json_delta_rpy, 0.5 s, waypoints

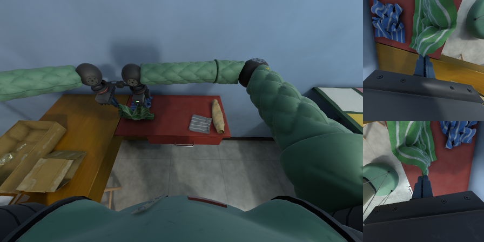R 627 210 959, 18 4 -98, 98 -1 18, 2. L 627 369 959, 18 -5 -98, -98 1 -18, 3. Base. Head 0 52. Camera 138 7 1439, 61 0 -79, 0 -100 0

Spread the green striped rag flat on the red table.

{"right": {"position": {"x": 26.5, "y": -51.1, "z": 60.1}, "rotation": {"roll": -2.3, "pitch": 1.5, "yaw": -0.4}, "grip": 0.00}, "left": {"position": {"x": 26.4, "y": -35.8, "z": 59.1}, "rotation": {"roll": -1.1, "pitch": -1.4, "yaw": -0.5}, "grip": 0.00}, "base": {"forward": 0.1, "left": -0.1, "turn_left": 0.0}, "head": {"pan": 0.1, "tilt": -0.1}}
